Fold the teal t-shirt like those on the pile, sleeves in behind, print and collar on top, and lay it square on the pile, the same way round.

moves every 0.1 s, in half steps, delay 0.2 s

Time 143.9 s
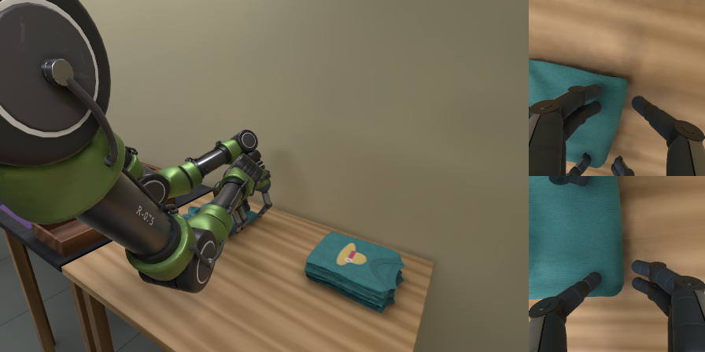C523 R476632465503598519581509442036t500473645i512526646m488525646e467583360 L494632490489599506588512453036t500527645i512474647m488474646e425587433

R500500498
hold
hold
hold
hold
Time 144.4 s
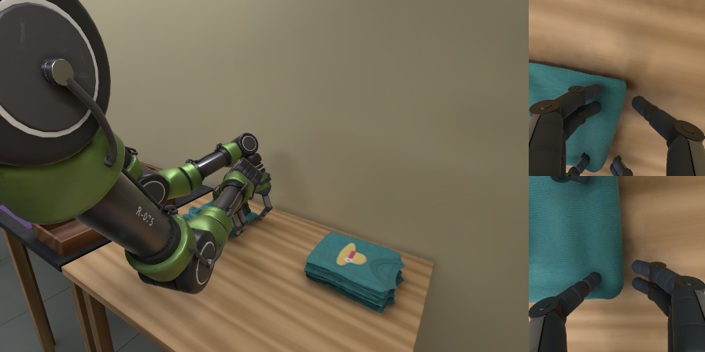C523 R476634464503598519581509442036t500473645i512526646m488525646e466583360 L494634490489599506588512453036t500527645i512474647m488474646e425587433

R500500498 L498500498
L498502498
R500502498 L498504498
R500502498
R500504498 L498504498
L498504498
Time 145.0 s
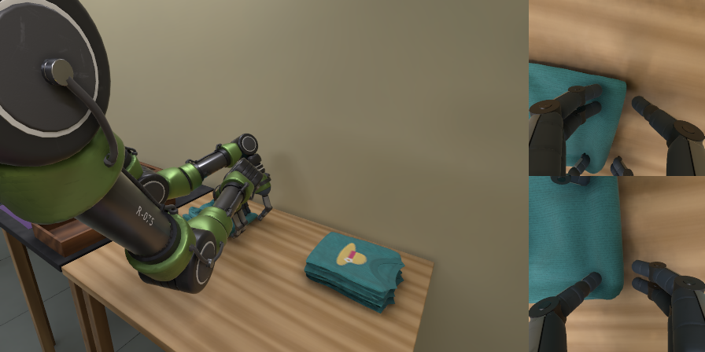C523 R476634465503598519581509442036t500473645i512526646m488525646e467583360 L494635490489599506588512453036t500527645i512474647m488474646e425587433

L498504498
R498500498 L500504498
hold
R498502498 L500502498
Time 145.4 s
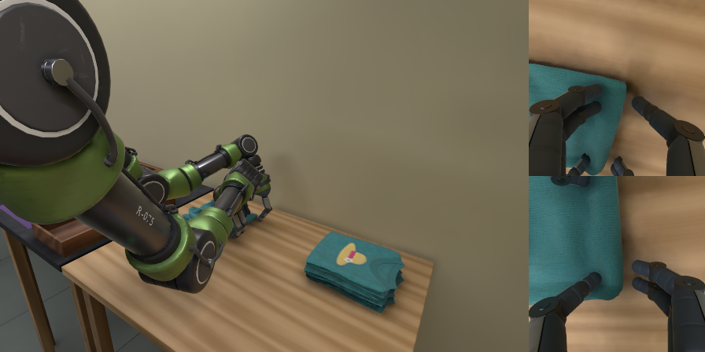C523 R476635465503598519581509442036t500473645i512526646m488525646e467583360 L494635490489599506588512453036t500527645i512474647m488474646e424587433

Rt500501500
R500502498 L498502498
hold
hold
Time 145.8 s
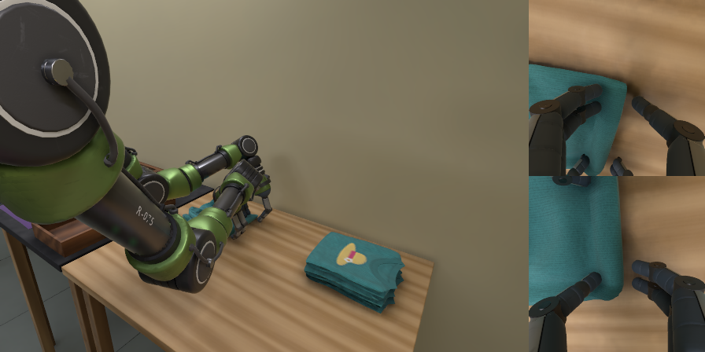C523 R476635465503598519581509442036t500473645i512526646m488525646e466583360 L494636490489599506588512453036t500527645i512474647m488474646e424587433

Rt500500501
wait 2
Lm500499501
hold
R500500498 L500500498
R500502498t500500499 L500502498
hold
R500502498
L498502498
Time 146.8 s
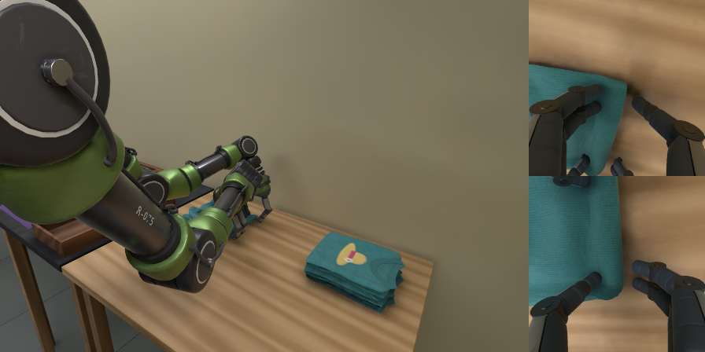C523 R476636465503598520581509442035t500473646i512526646m488525646e467583360 L494636490489599506588512453035t500527645i512474647m488475647e424587433

R500502498
hold
R500502498
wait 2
L500502498
R500502498 Lm500498500
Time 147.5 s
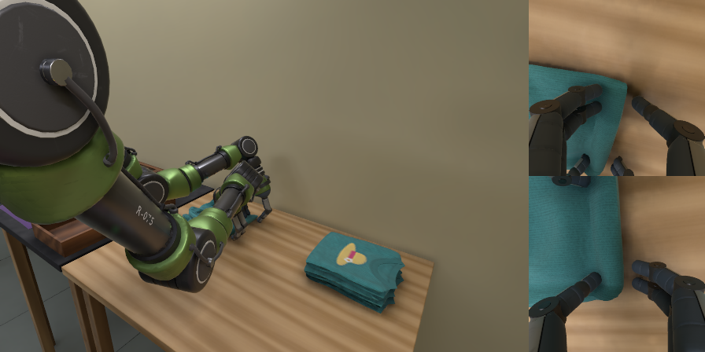C523 R476636465503598520581509442036t500473645i512526646m488525646e467583360 L494637490489599506588513453035t500527645i512474647m488475647e424587433

Rt500500501
hold
R500502500 L498502498
Lm500498501
hold
R500502498
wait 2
Rt500506500i500496501m500496501 Lt500495500i500505500m500504500
hold
Ri500496500m500496500 Lt500495500m500504500
Rt500506500i500494500m500494500 Lt500495500i500505500m500504500
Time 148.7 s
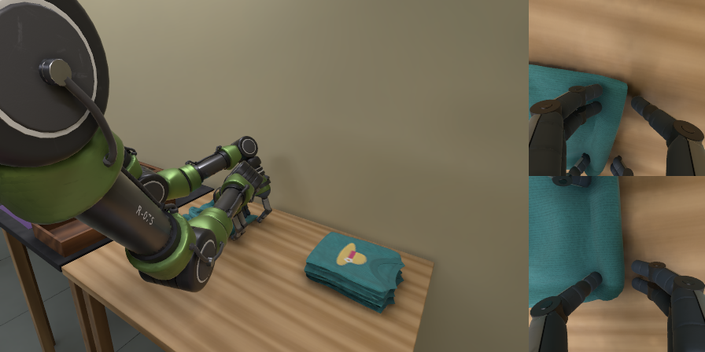C523 R476636465503598520581509443033t500475646i512525647m488524647e467583360 L494637490489599506588513454032t500525645i512476647m488476646e424587433

Rt500506500i500494500m500494500 Lt500495500i500505500m500504500
Rt500506500 Lt500495500i500505500m500504500
Rt500507500i500494500m500494500 Lt500495500i500505500m500504500
Rt500507500i500494500m500494500 Lt500495500i500505500m500504501
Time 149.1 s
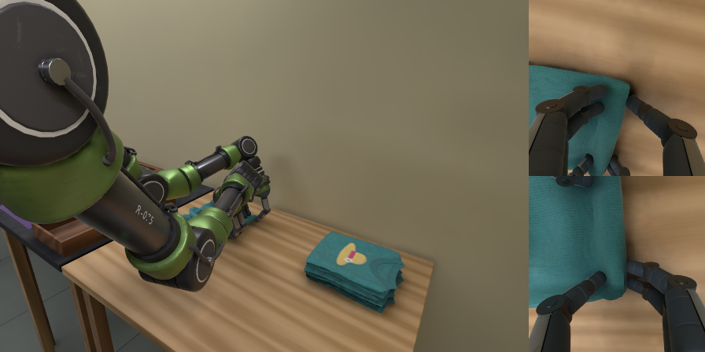C523 R476636465503598520581510443022t500480646i512519647m488518647e467583360 L493637490489599506588513454023t500519645i512480647m488478646e424587433

Rt500502499i500494499m500494499 Lt500495500i500506500
R500506496i500494500m500494500 Lt500495500i500506500m500504500
Ri500494500m500494500 Lt500495500i500506500m500506500
R500504496i500495500m500494500 Lt500494500i500507499
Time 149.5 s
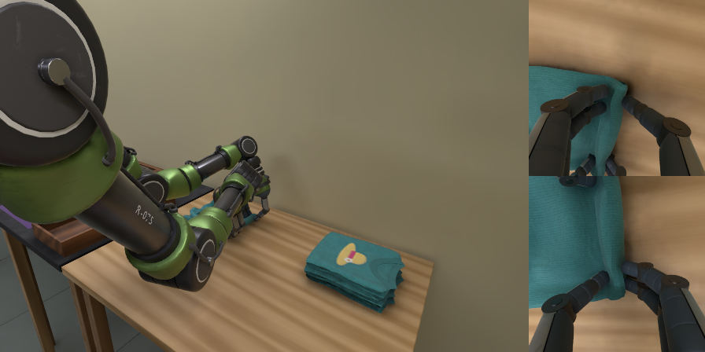C523 R476636465503598520581510442013t500483646i512513647m488513647e467583360 L493636490489599506588513454015t500514646i512483647m488481647e424587433

Ri500494499m500493499 Lt500494500i500508499m500506500
Rt500501500i500493499m500492499 Lt500494500i500508499m500501500
R500504498t500501500m500492499 L502504496t500493499i500503499m500501499
Rt500501500i500494500m500492499 Lt500492497i500507497m500507498
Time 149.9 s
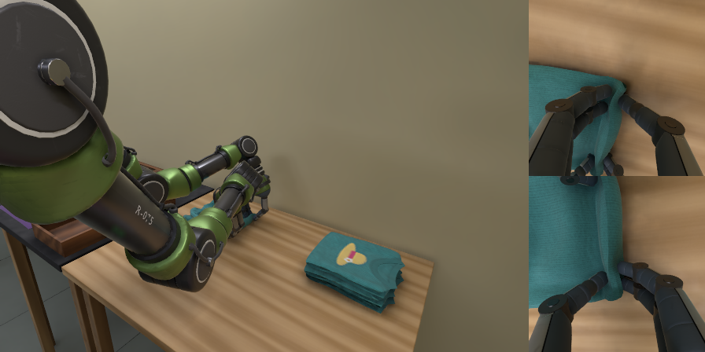C523 R476636465503598520581509442010t500482646i512508647m488509648e467583360 L493636490489599506588513454008t500510647i512486648m488482648e424587433

Ri500496499m500495498 L500502496t500483491i500515494m500516495
Rt500511496i500491496m500490495 Lt500476485i500523490m500523491
Rt500521491i500485492m500483491 Lt500476484i500524489m500523490
Rt500528487i500480489m500478488 Lt500477485m500521491
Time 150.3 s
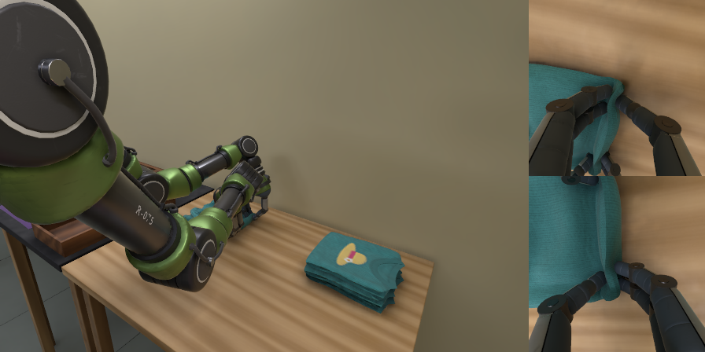C523 R476636465503598520581509442008t500480646i512505648m488506648e467583360 L494636490489599506588513453003t500506645i512487647m488484647e425587433

L500504498
Rt500524488i500481489
L500502498
hold
Rt500523489
hold
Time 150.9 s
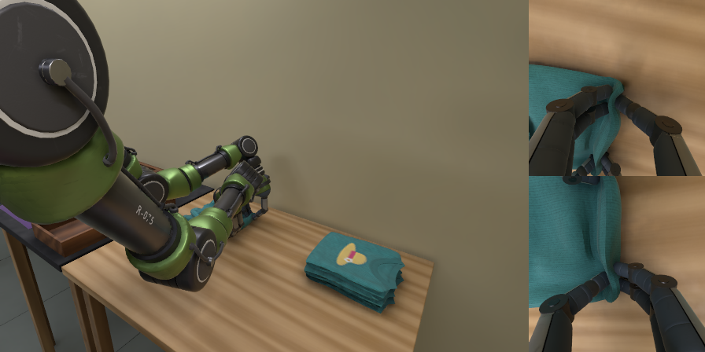C523 R476636465503598520581509442003t500485644i512504646m488505647e467583360 L494636490489599506588513453002t500505645i512487647m488486646e424587433

R498504498
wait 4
L500504498
hold
L500502498
hold
hold
R498496498 L500496498
R498490498 L498490498498500498500
R496484498498500498500 L498484498
R496478498 L496476500498500496500
R494470500498500498500 L494470500
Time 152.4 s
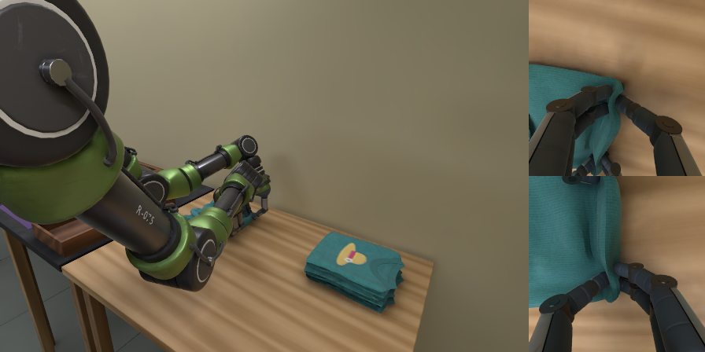C523 R476636465503598520581509442002t500485644i512504646m488505647e467583360 L494636490489599506588512453002t500505645i512487647m488486646e424587433

R494464500 L494464500498502496500
R496458500498500498500 L496460500498502496500
R496454500 L496456500498500496500
R498450500498500498500 L498450500498500494500
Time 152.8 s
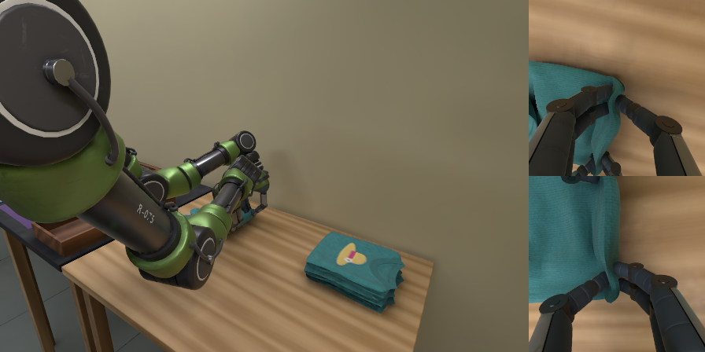C523 R476632465504598518581508442002t500485644i512504646m488505647e466582361 L493632490491599505588510453002t500505645i512487647m488486646e424587433

R498448498498500498500 L498448500498500494500
R500446498 L498444498498500494500
R500446498498500496500 L498446498496500494500
R500444498 L498446498496500494500
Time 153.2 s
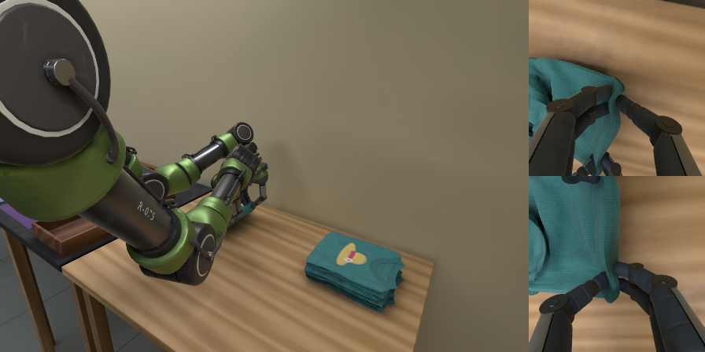C523 R475625466505598517581506442002t500485644i512504646m488505647e466581362 L493625491494600503588507453002t500505645i512487647m488486646e424587434

R498446498 L500446498496500494500
R498444498498502498500 L498446498496500494500
R500446496 L498444496496500494500
R500444496498502498500 L498444496496500494500
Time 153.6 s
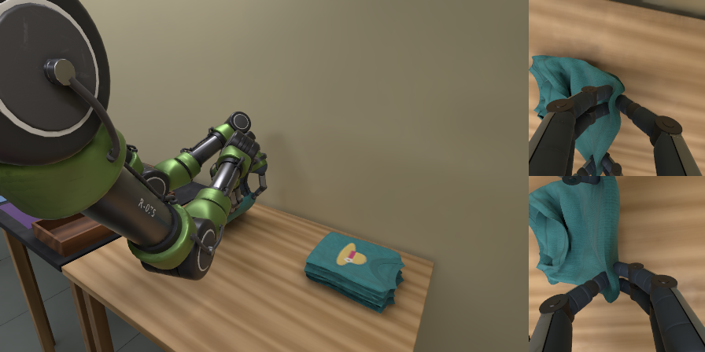C523 R475616466506598516581504442002t500485644i512504646m488505647e466580364 L492616491497600501588503452002t500506645i512487647m488487646e424586436

R500446496498500498500 L500444496496500492500
R498444496498500496500 L500446496496500492500
R498446496 L500446498496500492500
R500446496 L498448498496500492500
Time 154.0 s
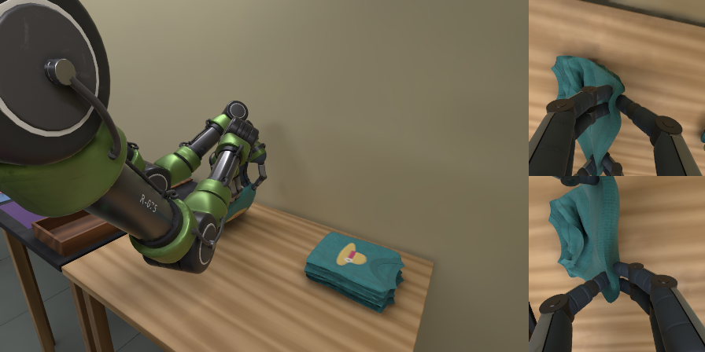C523 R475608466508599515581503441002t500485644i512504646m488505647e466578366 L492607490501600499588499452002t500506645i512487647m488487646e425584438

R500450496498500498500 L498450498
R500454496 L500454496498500494500
R500458496 L500458496498500494500
R500462496 L500462494496500494500
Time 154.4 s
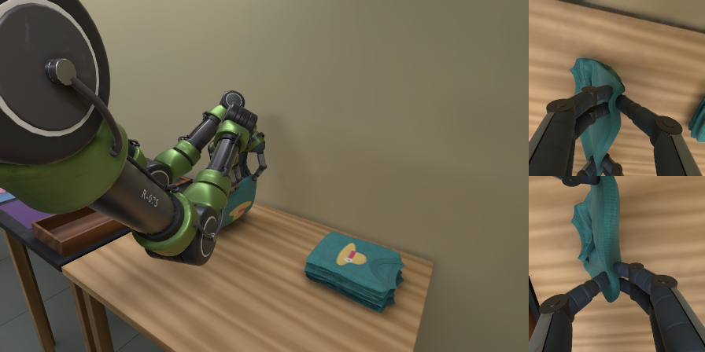C523 R475599465509599515581501441002t500485644i512504646m488505647e466576368 L492599490505600497588494453002t500506645i512487647m488487646e425583440

R500468496498500498500 L500466496
R500472496 L500472496498500496500
R500476496 L500476496498500496500
hold
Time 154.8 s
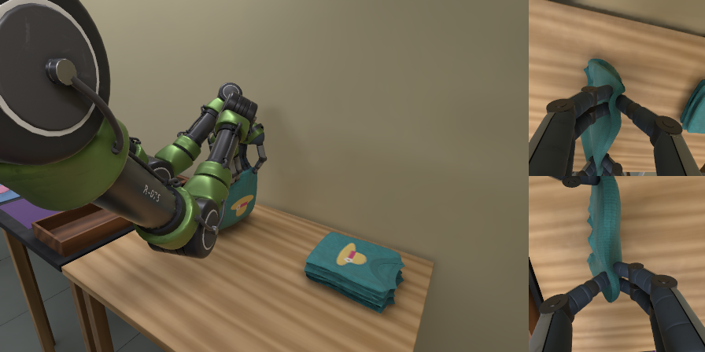C523 R476593465510599514581500441002t500485644i512504646m488505647e467574370 L493593490508600496588491453002t500506645i512487647m488487646e426582442

hold
hold
hold
hold
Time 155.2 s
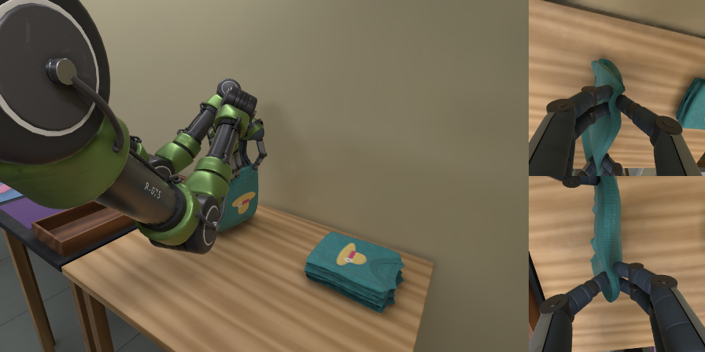C523 R476591465510599513581499441002t500485644i512504646m488505647e467573371 L493590490510599495588489453002t500506645i512487647m488487646e426581443

hold
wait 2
R498496498
R498490498e500492500 L500490498e502490502
R498476498e500478500 L500476498e502476502
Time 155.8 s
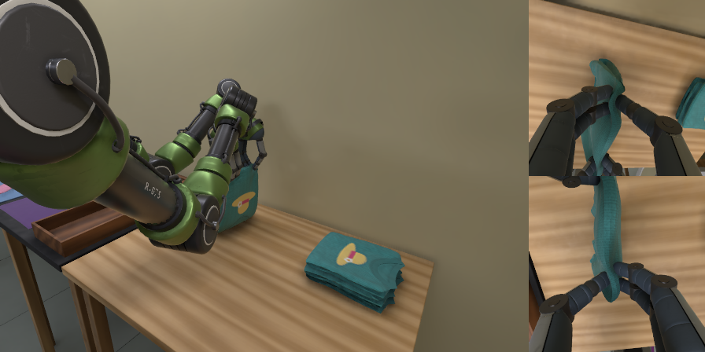C523 R476591465510599513581499441002t500485644i512504646m488505647e467573371 L493590490510599495588489453002t500506645i512487647m488487646e426581443

R500458496e502460500 L500458498e502458502
R500440496e502446502 L500440496e502446504
R500430496e502440504 L498430496e504438506
R498434496e502440504 L498432496e504440504
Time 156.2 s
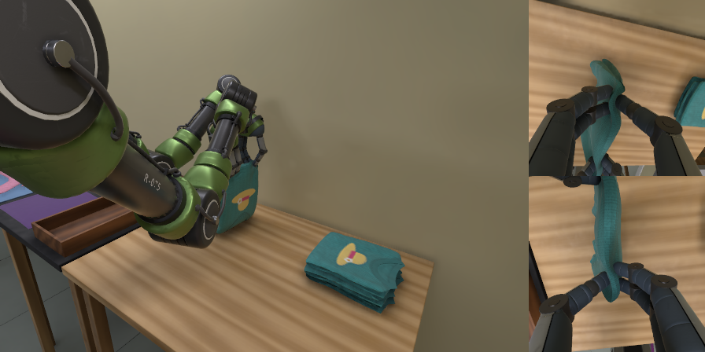C523 R476586465510599513581499441002t500485644i512504646m488505647e467571372 L493587490510599494588489453002t500506645i512487647m488487646e426578443

R498440496e502442502 L500440498e502442504
R500444498e502444500 L500444498e502444502
R500446498e502444500 L500446498e502444502
R500444498e502444500 L500444496e502444502
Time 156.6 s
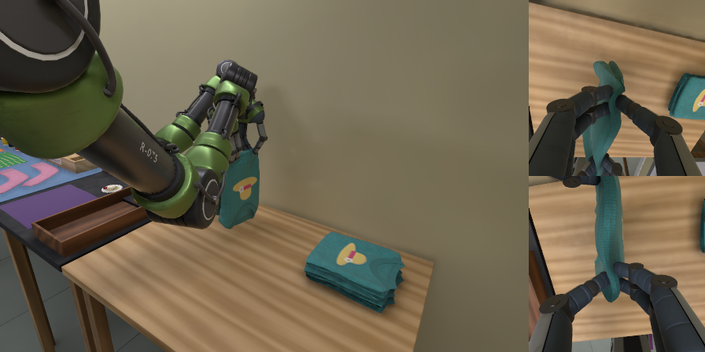C523 R475576465510599513581499441002t500485644i512504646m488505647e467561372 L493576490510599495587489453002t500506645i512487647m488487646e426569443

R500446496e500446500 L500446496e500444500
R498456496e500448496 L500456496e498448498
hold
hold
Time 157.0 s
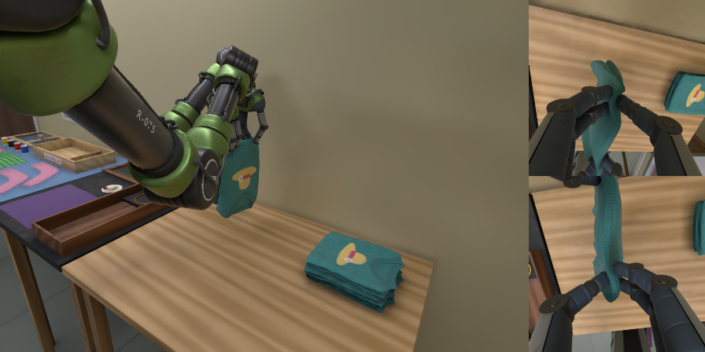C523 R476568465510599513581499441002t500485644i512504646m488505647e467553372 L493568490510599495587489453002t500506645i512487647m488487646e426560443

L498496498
R500496498
hold
hold
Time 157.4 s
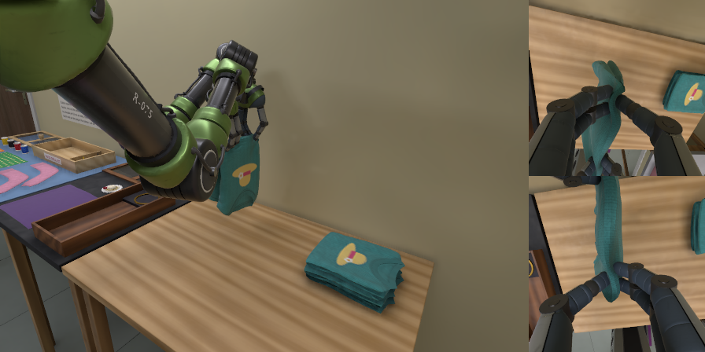C523 R475566465510599513581499441002t500485644i512504646m488505647e467548371 L493566490510599494588489453002t500506645i512487647m488487646e426556443

hold
hold
hold
hold
hold
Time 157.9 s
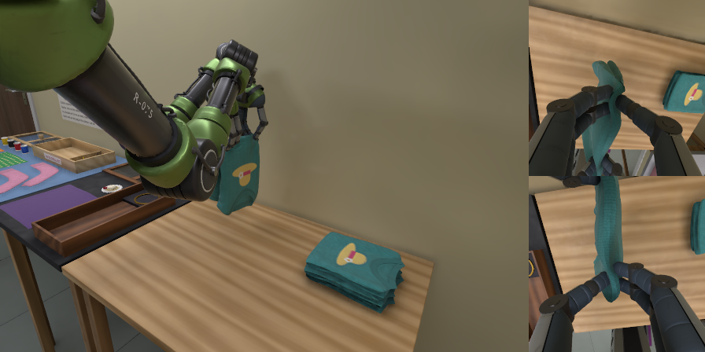C523 R476565465510599513581499441002t500485644i512504646m488505647e467548372 L493565490510599495588489453002t500506645i512487647m488487646e426556443

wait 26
B500500499
B500500489
B500500472
B500500454
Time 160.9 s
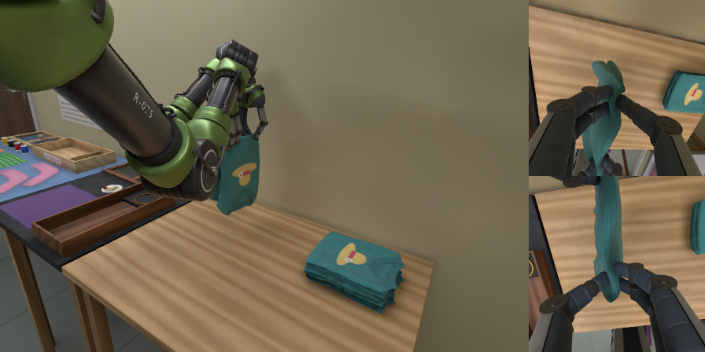C523 R476565465510599513581499441002t500485644i512504646m488505647e467548372 L493565490510599495587489453002t500506645i512488647m488487646e426556443

B500500444
B500500442
B500500450
Li500522490 B500500465
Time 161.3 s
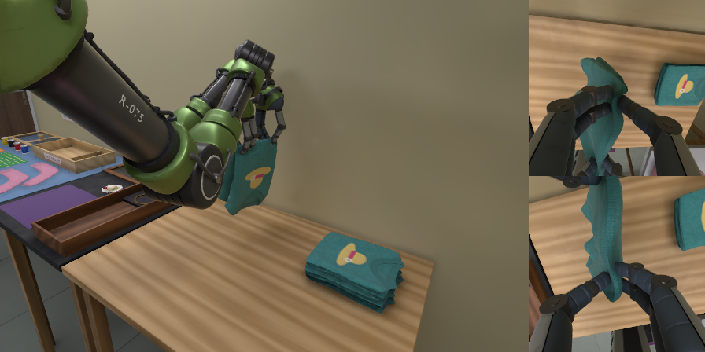C523 R489565456512599512574499432002t500485644i512504646m488505647e470548364 L509566479509599493581489443002t500506645i512488647m488487646e438556440

B500500484
hold
hold
hold
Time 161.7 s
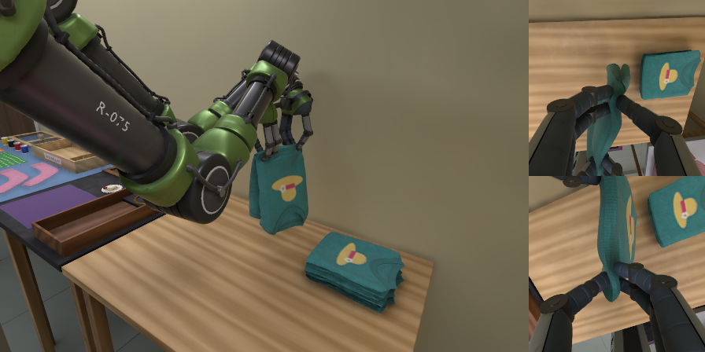C523 R502565446513599511566500425002t500485644i512504646m488505647e472548357 L524565467508599493575489435001t500506645i512488647m488487646e448556436

hold
hold
hold
hold
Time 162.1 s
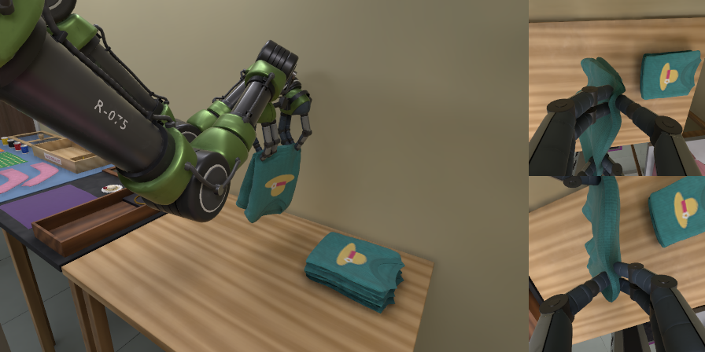C523 R501565447513599510566499425002t500485644i512504646m488505647e472548357 L523566467508599492575489435001t500506645i512488647m488487646e448556436

hold
hold
hold
R500498496
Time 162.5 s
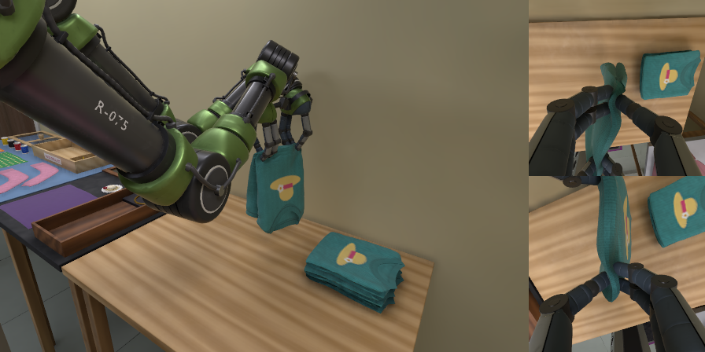C523 R501565447513599510566499425002t500485644i512504646m488505647e472548357 L523565467508599493575489435001t500506645i512488647m488487646e448556436

hold
hold
hold
hold
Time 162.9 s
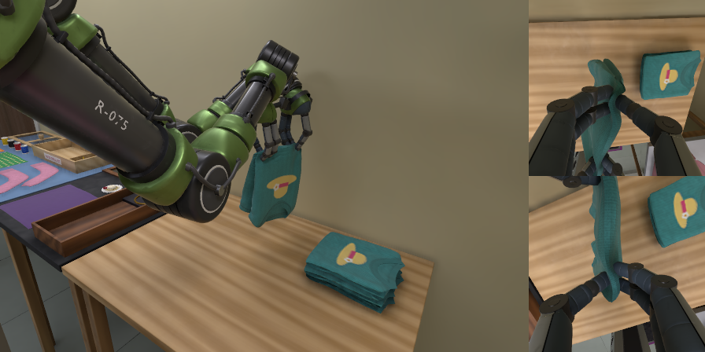C523 R501565447513599510566499425002t500485644i512504646m488505647e472548357 L523565467508599493575489435001t500506645i512488647m488487646e448556436

hold
hold
hold
hold
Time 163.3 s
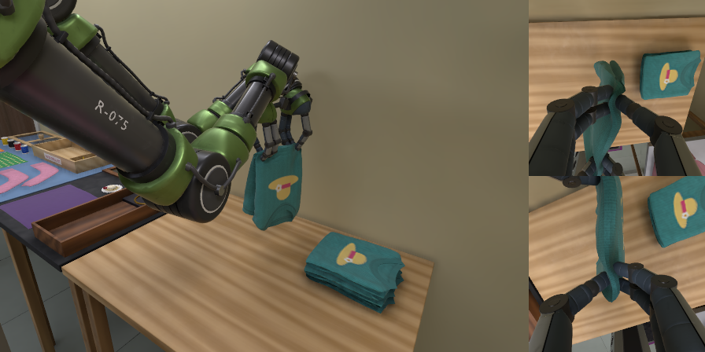C523 R501566447513599510566499425002t500485644i512504646m488505647e472548357 L523565467508599493575489435001t500506645i512488647m488487646e448556436

hold
hold
hold
hold
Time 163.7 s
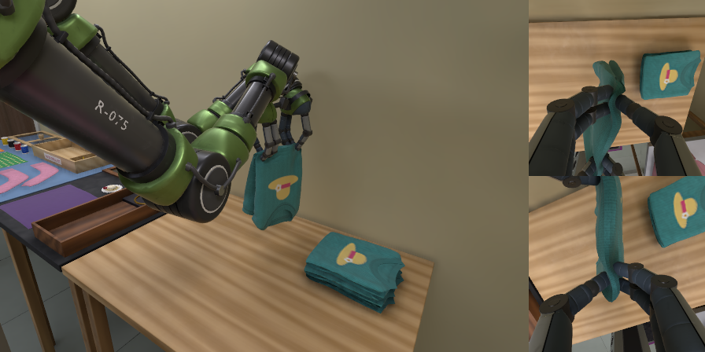C523 R501566447513599510566499425002t500485644i512504646m488505647e472548357 L523565467508599493575489435001t500506645i512488647m488487646e448556436

hold
hold
hold
hold
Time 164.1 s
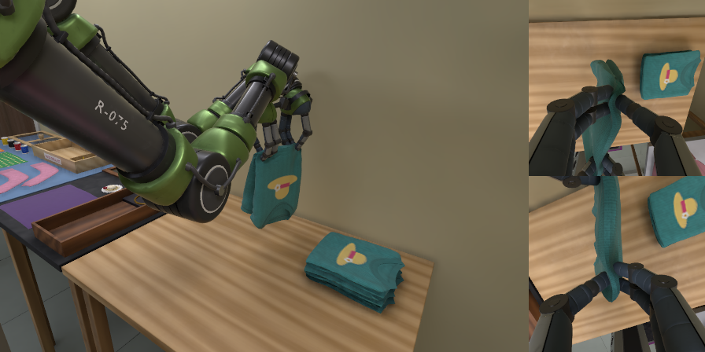C523 R501566447513599510566499425002t500485644i512504646m488505647e472548357 L523565467508599493575489435001t500506645i512488647m488487646e448556436

hold
hold
hold
hold
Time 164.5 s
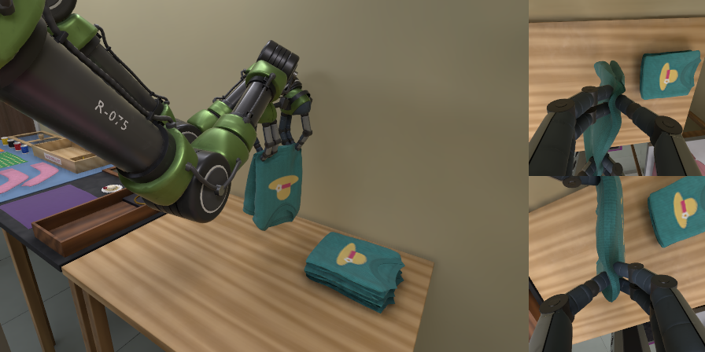C523 R501566447513599510566499425002t500485644i512504646m488505647e472548357 L523565467508599493575489435001t500506645i512488647m488487646e448556436

hold
hold
hold
hold
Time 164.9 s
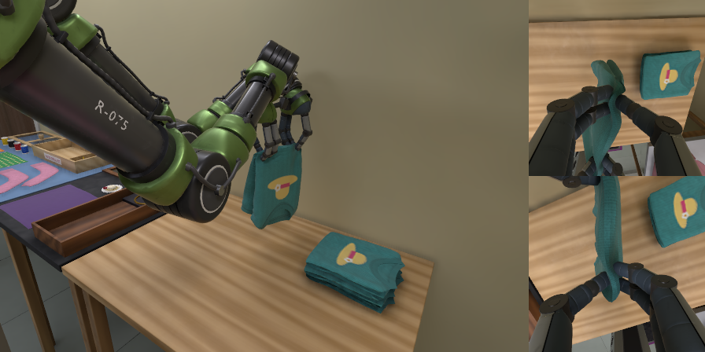C523 R501566447513599510566499425002t500485644i512504646m488505647e472548357 L523565467508599493575489435001t500506645i512488647m488487646e448556436

hold
hold
hold
hold
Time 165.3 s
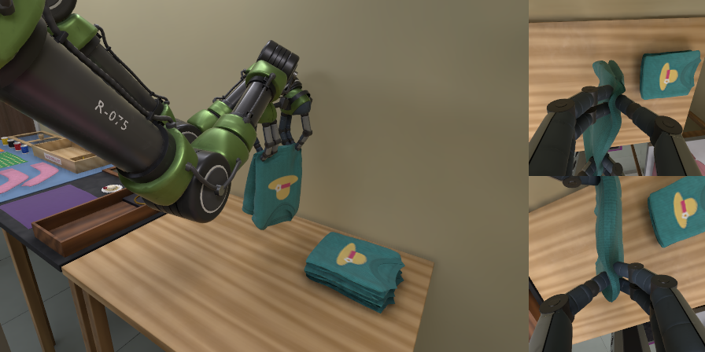C523 R501566447513599510566499425002t500485644i512504646m488505647e472548357 L523565467508599493575489435001t500506645i512488647m488487646e448556436

hold
hold
hold
R502498494 L504498494
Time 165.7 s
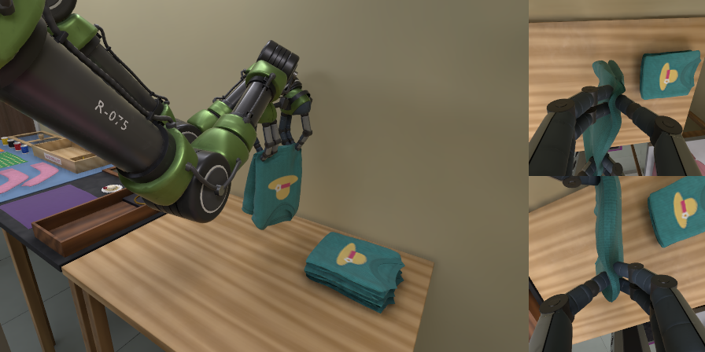C523 R501566447513599510566499425002t500485644i512504646m488505647e472548357 L523565467508599493575489435001t500506645i512488647m488487646e448556436

R508498490 L508498490500498498500
R514498486500498500500 L514496488498498498500
R518496484 L516496486498498496500
R520496482 L520496484498498496500
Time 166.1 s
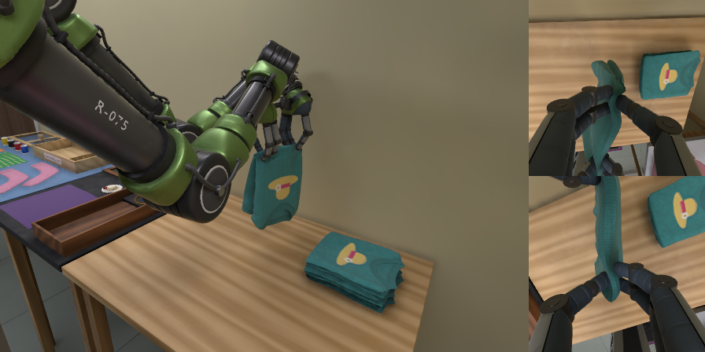C523 R502565446513599511566499425002t500485644i512504646m488505647e472548357 L524565467508599493575489435001t500506645i512488647m488487646e448556436

R522496480500498500500 L520498482498498496500
R524498478 L522498480496496496500
R526498478502496500500 L524496480496496496500
R530496476 L528496480496496494500
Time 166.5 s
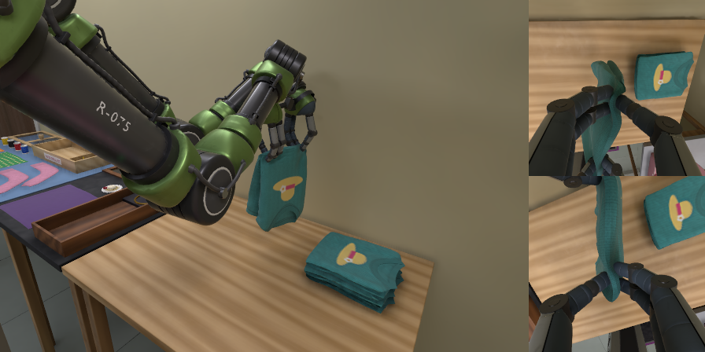C523 R505565444513599511567499426002t500485644i512504646m488505647e474549356 L527565465510599491576487436001t500506645i512488647m488487646e449556435

R532496474502496500500 L530496478496496494500
R534496474500496500500 L532496476496496494500
R536496472 L534496474496496494500
R540496470500496500500 L536496474496496494500
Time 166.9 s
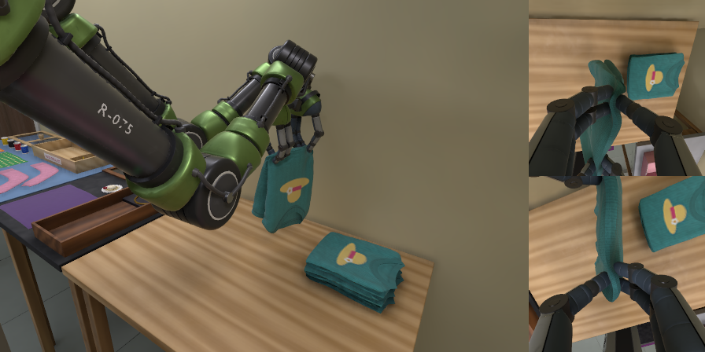C523 R510565441513599512568500427002t500485644i512504646m488505647e476549354 L531565462513599489577483438001t500506645i512488647m488487646e450556434

R542496468 L538498472496496492500
R544498465500496500500 L540498472496494492500
R544498465500496500500 L542496470496494492500
R548498463500494500500 L544496467496494492500
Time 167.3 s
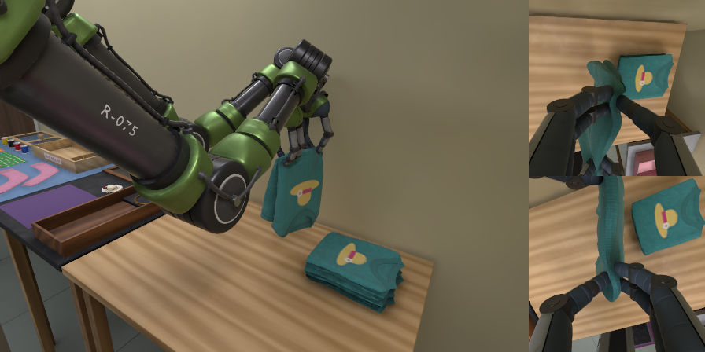C523 R516565436512599512570500429002t500485644i512504646m488505647e480549352 L537565458516598487577479440001t500506645i512488647m488487646e452555433

R550496463 L548496465494496492500
R552496461500496500500 L548498465494494492500
R552498461500496500500 L548498465494494492500
R552498461500496500500 L548498465496494492500
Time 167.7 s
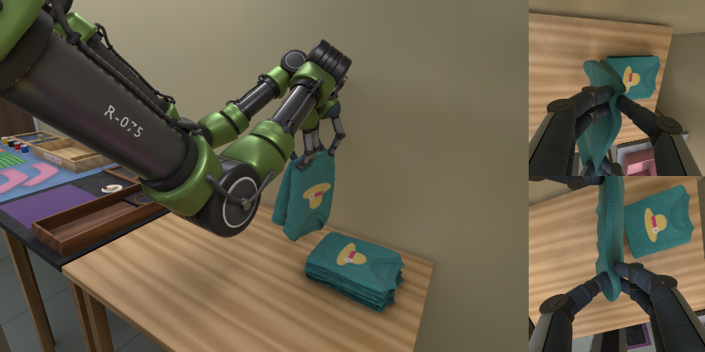C523 R524565431512599512572500430002t500485644i512504646m488505647e484549350 L545565453520597485578475443001t500506645i512488647m488487646e454555431

R552498461500496500500 L548498465496496490500
R552498461500496500500 L548498465496496490500
R552498461502496500500 L548498465496496492500
R552498461500496500500 L548496465496494492500
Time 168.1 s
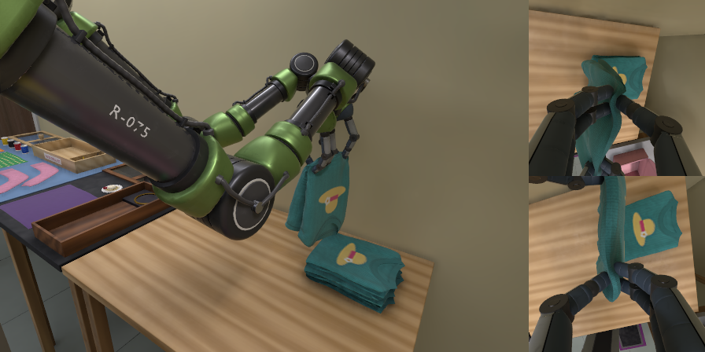C523 R533565426511599512573500432002t500485644i512504646m488505647e488548348 L553565448525595483579470446001t500506645i512488647m488487646e456554429

R552498461500494498500 L548498465496494492500
R552496461 L548498463494496492500
R552498461500496498500 L548500465494496492500
R552498461500496500500 L550498463496496490500
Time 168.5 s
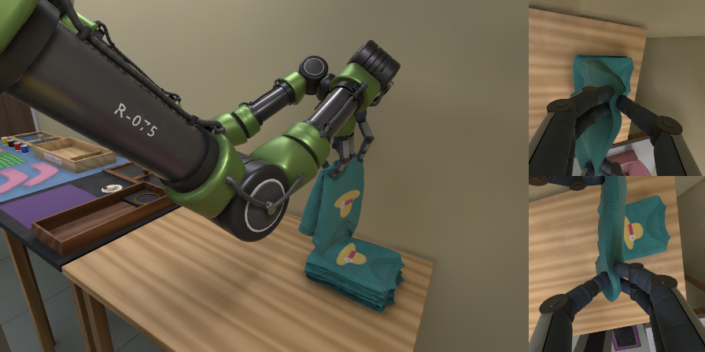C523 R541565420511599513575500434002t500485644i512504646m488505647e492546346 L561565443529594481579465449001t500506645i512488647m488487646e459552427

R554498461500496500500 L550498465496494490500
R554498461498496498500 L550498463496494490500
R554500459498496498500 L550500463496494492500
R554500459498496498500 L550500465496496492500
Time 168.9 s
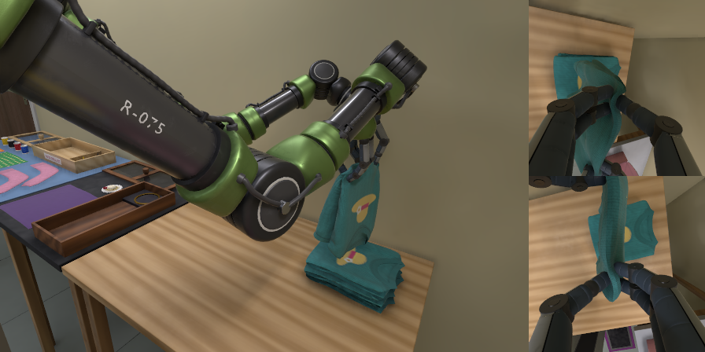C523 R550565414511598513577500436002t500485644i512504646m488505647e497544343 L569565438534592480578460452001t500506645i512488647m488487646e462551425

R554500461498496498500 L550500465496496492500
R554500461498496496500 L548500465496496492500
R552500463498496496500 L548500465496496492500
R552500463498496496500 L548500465496496492500
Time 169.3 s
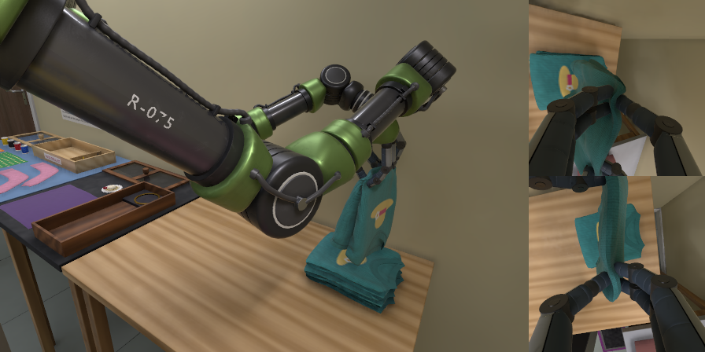C523 R559565408512599512578498438002t500485644i512504646m488505647e502541341 L578565432538590478578456455001t500506645i512488647m488487646e465549423

R550500463 L548500467496496492500
R550502465498498496500 L546500467
R550500465498498496500 L546502467498498494500
R548502467 L544502471498498494500
